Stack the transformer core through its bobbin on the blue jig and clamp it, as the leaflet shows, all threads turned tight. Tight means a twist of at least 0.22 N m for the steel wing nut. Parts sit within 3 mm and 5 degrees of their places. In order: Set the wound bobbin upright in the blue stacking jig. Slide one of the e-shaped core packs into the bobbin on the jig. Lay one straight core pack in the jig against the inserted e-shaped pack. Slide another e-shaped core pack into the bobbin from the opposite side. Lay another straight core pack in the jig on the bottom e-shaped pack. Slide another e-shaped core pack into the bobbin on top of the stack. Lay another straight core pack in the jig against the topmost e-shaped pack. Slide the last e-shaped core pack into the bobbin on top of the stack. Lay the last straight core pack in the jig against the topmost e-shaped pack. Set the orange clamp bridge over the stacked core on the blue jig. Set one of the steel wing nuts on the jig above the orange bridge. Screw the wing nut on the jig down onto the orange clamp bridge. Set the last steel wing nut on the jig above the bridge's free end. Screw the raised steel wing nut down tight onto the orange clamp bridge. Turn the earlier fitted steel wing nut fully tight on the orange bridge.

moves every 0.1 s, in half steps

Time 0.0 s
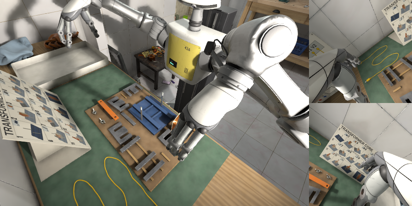C548 R429570398500600500425500434104t509490633i525612635m507613635r489613631e421552490 L523581299500600500575500566103t509510633i525388635m507387635r489387631e610587312

R500498504 L502498503
B498504500
R501498502 L499498503 B493513500
B486526500
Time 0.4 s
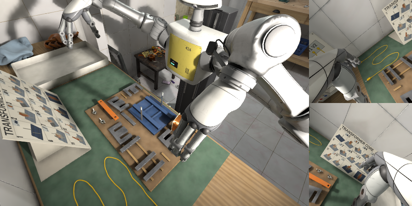C548 R432570397501600500425500434104t509490633i525612635m507613635r489613631e423552490 L525581298501600500575500566103t509510633i525388635m507387635r489387631e613587311

B479538500
B475548500
B472552500
B472553500
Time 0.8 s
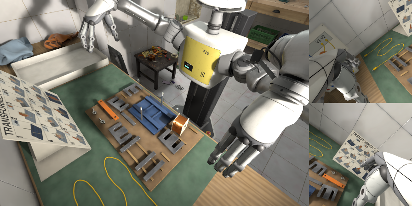C548 R455569388500600500425500434104t509490633i525612635m507613635r489613631e443552482 L548581290500600500575500566103t509510633i525388635m507387635r489387631e632587304

B473550500
B477544500
B482533500
B489521500
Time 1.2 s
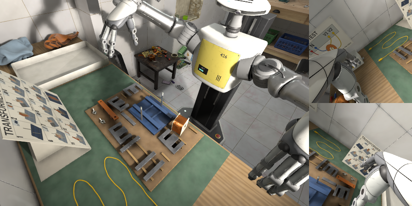C548 R473569381500600500425500434104t509490633i525612635m507613635r489613631e462552475 L566581283500600501575500566103t509510633i525388635m507387635r489387631e651587296

R493502507
hold
hold
hold
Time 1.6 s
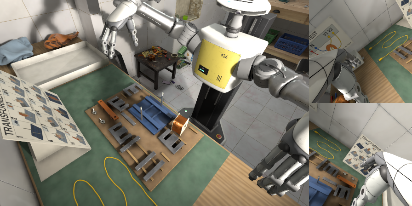C548 R472570382500600500425500434104t509490633i525612635m507613635r489613631e465552474 L565581283500600500575500566103t509510633i525388635m507387635r489387631e653587296

hold
R506498501 L506498501
R498500504 Lr500504501
Lr499525499
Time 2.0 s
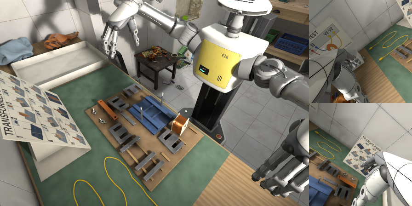C548 R473570381500600500425500434104t509490633i525612635m507613635r489613631e465552474 L566581283500600500575500566103t509510633i525388635m507387635r489390632e654587296

Li501500500r499561478
Lr500562450
Lr502537445
Lr502509465
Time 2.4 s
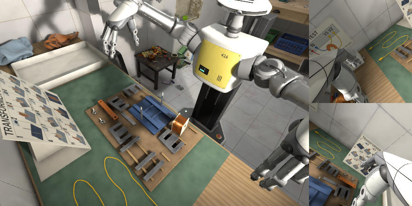C548 R473570382500600500425500434104t509490633i525612635m507613635r489613631e465552474 L566581283500600500575500566103t509510633i526388635m507387635r489457579e653587296

Lr501500487
Lr500500496
L499500506500502500500t501496501i500503501m500502500
L495504515500508500500t501492501i500507501m500506500e500500500
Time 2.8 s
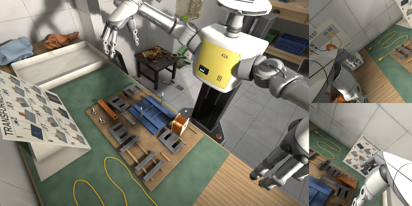C548 R473570382500600500425500434104t509490633i525612635m507613635r489613631e465552474 L566581283500600500576500566102t509508634i526389635m507389635r489457572e653587296

L489510524500514500500t502490500i500509500m500509500e508498502
L482516535500520500500t502490500i500510500m500510500e509492504
L477522545500524500500t502490500i500509499m500511500
L472528553500530500500t502490500i500510500m500511500
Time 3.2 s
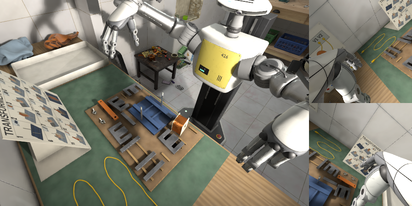C548 R473570382500600500425500434104t509490633i525612635m507613635r489613631e465552474 L562586291501600500585499553075t511494634i526403635m506402635r489457572e655586296

L468534558501536502500t501496500i500509500m500510500
L467536561501538502500t501496500i500504500m500505500
L467536564501538502500t500499500m500501500
L465534565501538502500t501487499i499505499m500505499r500500498
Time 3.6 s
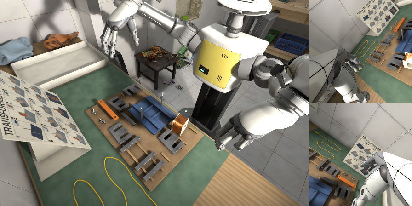C548 R473570382500600500425500434104t509490633i525612635m507613635r489613631e465552474 L555593303500600500596500528064t512489634i526409635m506409635r489457571e651592295

L466534562501538502500t500499500i500501500m500502500r500499500
L466536562500538500500t500501500
L466536562500538500500r500500501
L465536565501538502500
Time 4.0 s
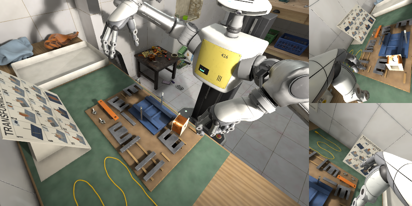C548 R473570382500600500425500434104t509490633i525612635m507613635r489613631e465552474 L547601316500600499600500501061t512488634i526410635m506411635r489456571e643598293

L467536564503538501500
L467536564502538499500
L466534562500538500500
L466534562501538502500
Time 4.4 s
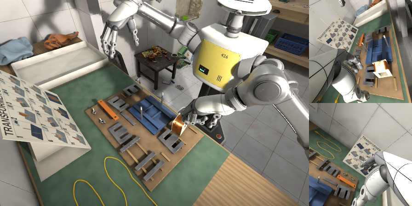C548 R473570382500600500425500434104t509490633i525612635m507613635r489613631e465552474 L540609329500600500596500473061t512488634i526410635m506411635r489457571e633605292

L469536562501538502500
L469534560501538502500e442540506
L471532556500534500500e443538507
L473532548500528500500
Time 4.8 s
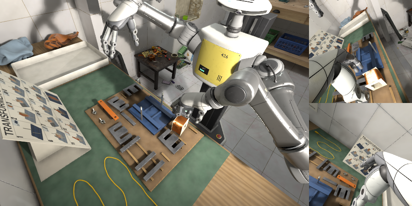C548 R473570382500600500425500434104t509490633i525612635m507613635r489613631e465552474 L533617341500600500586500449061t512488634i526410635m506411635r489457571e621612293

L480530539500522500500
L489528524501514502500
L496522512501508502500
L502514506
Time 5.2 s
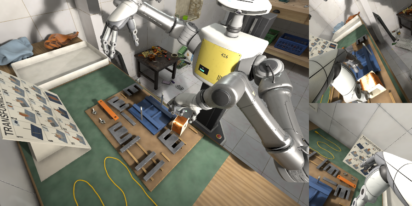C548 R473570382500600500425500434104t509490633i525612635m507613635r489613631e465552475 L531622345500600500581500441061t512488634i526410635m506411635r489457571e616617295

L502504503
hold
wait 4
L501496502
hold
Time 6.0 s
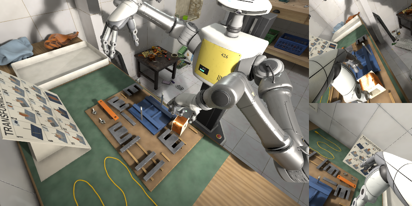C548 R473570382500600500425500434104t509490633i525612635m507613635r489613631e465552475 L531622345500600500581500441061t512488634i526410635m506411635r489457571e616617295

hold
hold
L503510501
L503524501
L501530502
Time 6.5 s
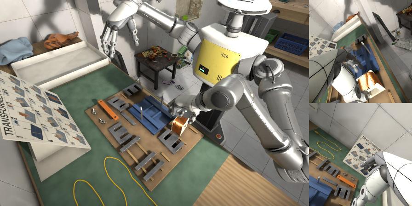C548 R473570382500600500425500434104t509490633i525612635m507613635r489613631e465552475 L531625345500600500581500441061t512488634i526410635m506411635r489457571e617619295

L501528502500502500500
L501524502
L502518503
L502508503
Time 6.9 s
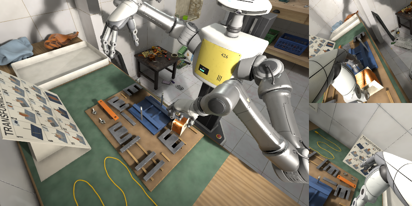C548 R473570382500600500425500434104t509490633i525612635m507613635r489613631e465552475 L531630345500600500580500441061t512488634i526410635m506411635r489457571e618622296

hold
hold
L501500502t501496500i500503500m500503500
Lt501494500i500505500m500505500
Li500505500
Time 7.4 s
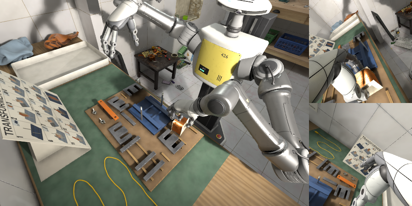C548 R473570382500600500425500434104t509490633i525612635m507613635r489613631e465552475 L531631345500600500580500440055t513485634i526413635m506414635r489457571e618623296

Lt501496500i500505500m500505500
Lt501496500i500505500m500505500
Li500505500m500505500
Lt500501500i500505500m500505500
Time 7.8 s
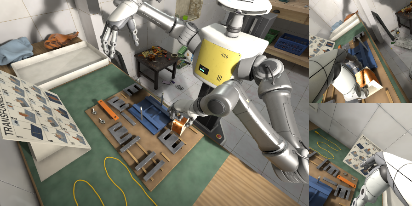C548 R473570382500600500425500434104t509490633i525612635m507613635r489613631e465552475 L531631345500600500580500440045t513481634i526419635m506420635r489457571e618623296

Li500505500m500502500
Lt500496500i500502500
L503500501t501487498i499505499m500505498r500500497
Lt502479496i499509498m500509497
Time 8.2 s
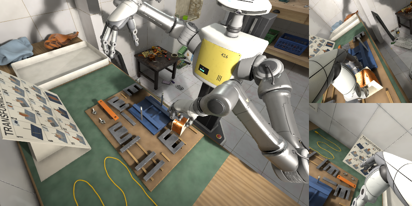C548 R473570382500600500425500434104t509490633i525612635m507613635r489613631e465552475 L531631345500600500580500441043t513481634i526421636m506421635r489457571e618623296

Lt501478496i499511498m500510497r500500497
Lt501478496i499512498m500512497r500500497
Lt501479496r500500497
L501496502t501479496r500500497
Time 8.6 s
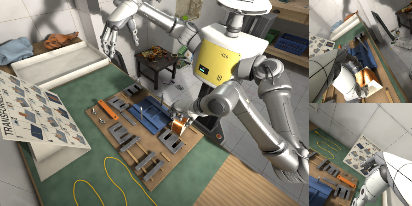C548 R473570382500600500425500434104t509490633i525612635m507613635r489613631e465552475 L531631345500600500580500441042t514480634i526421636m507422635r489456566e619623296

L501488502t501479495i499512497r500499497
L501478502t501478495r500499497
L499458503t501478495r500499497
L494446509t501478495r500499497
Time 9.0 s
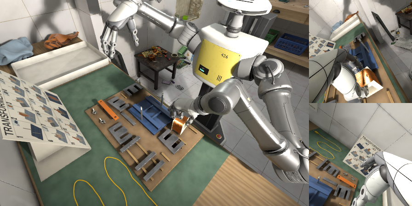C548 R473570381500600500425500434104t509490633i525612635m507613635r489613631e465552475 L531627345500600500580500440042t514480634i526422635m507422635r489455563e617620295

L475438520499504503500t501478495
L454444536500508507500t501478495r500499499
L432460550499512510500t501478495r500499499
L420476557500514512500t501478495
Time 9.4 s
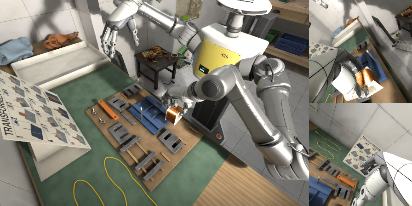C548 R473570382500600500425500434104t509490633i525612635m507613635r489613631e465552475 L521617351496600500577503436042t514480634i526422635m507422636r489454560e604614296

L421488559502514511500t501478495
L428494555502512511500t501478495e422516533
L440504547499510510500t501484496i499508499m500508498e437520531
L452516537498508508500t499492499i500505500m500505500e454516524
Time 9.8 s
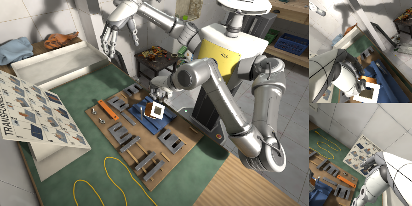C548 R473570382500600500425500434104t509490633i525612635m507613635r489613631e465552474 L505616363490599501571508430009t517459629i525434633m507433632r489454560e588615303

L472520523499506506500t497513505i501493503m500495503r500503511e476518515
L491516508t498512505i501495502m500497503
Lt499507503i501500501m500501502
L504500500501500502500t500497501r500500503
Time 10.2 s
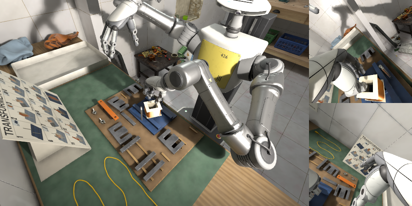C548 R473570382500600500425500434104t509490633i525612635m507613635r489613631e465552474 L501619366488599501569509428020t516468634i526431635m507432635r489457570e584618305

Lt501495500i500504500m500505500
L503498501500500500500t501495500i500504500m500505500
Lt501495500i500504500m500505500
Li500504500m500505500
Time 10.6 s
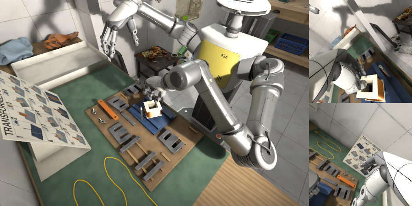C548 R472570382500600500425500434104t509490633i525612635m507613635r489613631e465552474 L501619366488599501568509428007t517462634i526437635m507439635r489457571e585618305

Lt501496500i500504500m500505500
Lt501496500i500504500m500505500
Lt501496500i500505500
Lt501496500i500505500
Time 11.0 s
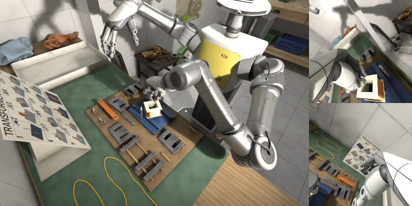C548 R473570382500600500425500434104t509490633i525612635m507613635r489613631e465552474 L502619366488599501568509428000t517457634i526442635m507445635r489457571e585618305

Lt500497499i499502499m500502499
Lt501489496i498505498m500506497r500499497
R496498498 L500500500502504496500t500492497i499502499m500503498
R481498493 L496500498506510487500t498509501i502487502m500486502r500500499
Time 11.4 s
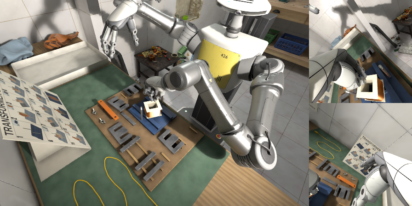C548 R472570382500600500425500434104t509490633i525612635m507613635r489613631e465552474 L501619366489599502568509427000t518454634i525443635m507446635r489456569e584618305

R464498487 L494500494509516477500t495531501i501469501m501470502r500501502
R446500482 L494500494510520475500t494537501i501469501m500462501
R431500477 L493500497510520475500t495529499i499476499
R421498472 L493500497510518475500i499487499m499486499
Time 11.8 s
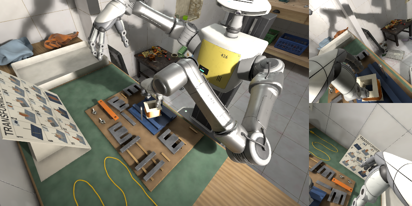C548 R461570378501600500425501434104t509490633i525612635m507613635r489613631e464554472 L500620365507599509559504419062t512488635i527411636m507409636r489457571e579614307

R419498473 L494500494510518475500i499494499
R427498475 L494500494510518475500
R442498480 L495500496510520475500t500501500m500500499
R460498485 L496500498510520475500
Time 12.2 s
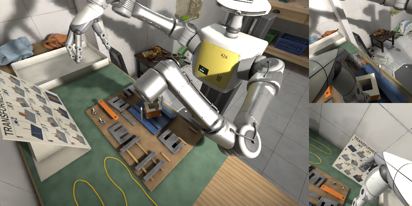C548 R445570372501600501425501434104t509490633i525612635m507613635r489613631e463556468 L500620364527595515547500412072t511494634i526405635m507404636r489457571e571611312

R477498491 L494502499510518475500
L493504497508518476500e463470528
R500496500 L495504496508520476500e463458528
L495502496510520475500e458452534
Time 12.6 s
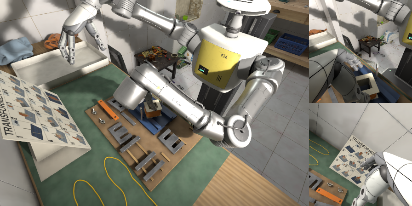C548 R442570371500600500425500434104t509490633i525612635m507613635r489613631e463556466 L499621363546587516534500406073t511494634i526405635m507405635r489457571e563605318

L496500498508514479500
L499498498504506491500
hold
hold
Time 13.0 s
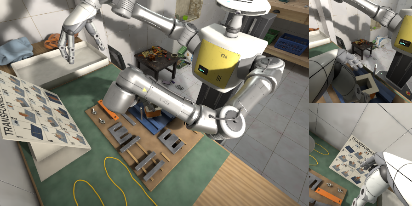C548 R442570371500600500425500434104t509490633i525612635m507613635r489613631e463556466 L498621363555582516528500404073t511494634i526405635m507405635r489457571e559601321

hold
hold
hold
R506498501
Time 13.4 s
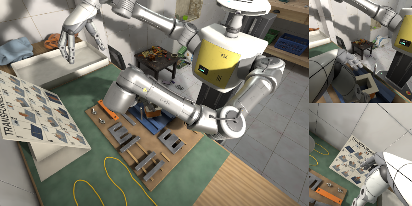C548 R442570371500600500425500434104t509490633i525612635m507613635r489613631e463556467 L498621363555582516528500404073t511494634i526405635m507405635r489457571e559601321

hold
hold
R504496500
hold
L503500501
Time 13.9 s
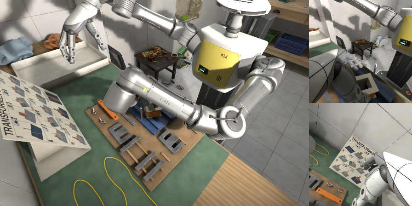C548 R442570371500600500425500434104t509490633i525612635m507613635r489613631e463556467 L498621363555582516528500404073t511494634i526405635m507405635r489457571e559601321

L503508501e498494501
L504518500e499492498
L504526500499500498500e500498500
L503532498e503506501
